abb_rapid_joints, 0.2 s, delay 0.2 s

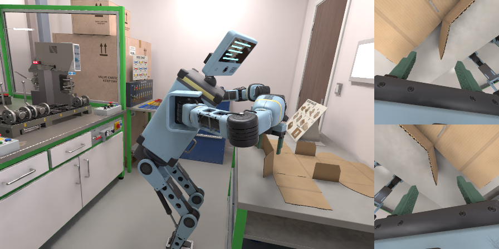R joints 122 52 -79 121 96 -100 14, 439 -223 142, 3 0 -100, 83 -56 3, 80. L joints 121 47 -77 121 95 -101 18, 438 197 143, 4 0 -100, -83 -56 -3, 80. Torso joints 366. Base. Camera 252 -1210 485, -18 95 -26, 98 21 6
T_ROB_R: MoveAbsJ [122.1,51.9,-78.8,120.7,95.9,-99.6,13.5], vmax, fine, tool0;
T_ROB_R: g_MoveTo 80.2;
T_ROB_L: MoveAbsJ [120.5,47.3,-76.7,120.6,95.1,-101.0,17.5], vmax, fine, tool0;
T_ROB_L: g_MoveTo 80.1;
Set_torso [365.7];
Set_base [0.0,0.0,0.0];

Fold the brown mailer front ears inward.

T_ROB_R: MoveAbsJ [121.5,52.0,-79.0,120.7,95.2,-99.3,13.2], vmax, fine, tool0;
T_ROB_L: MoveAbsJ [119.8,47.4,-77.0,120.6,94.3,-100.5,17.3], vmax, fine, tool0;
